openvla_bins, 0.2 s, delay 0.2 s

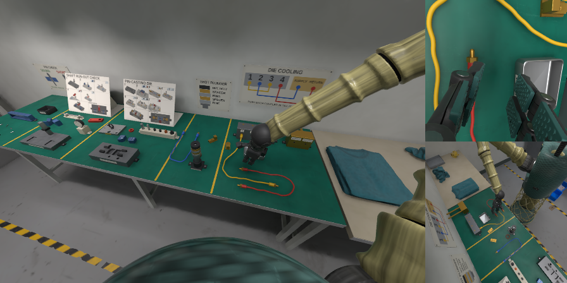R 188 79 747, 2 44 90, 43 -81 39, 40. Base. Camera 672, 0 -73 -68

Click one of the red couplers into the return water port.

129 135 130 128 125 115 91 128 128 128
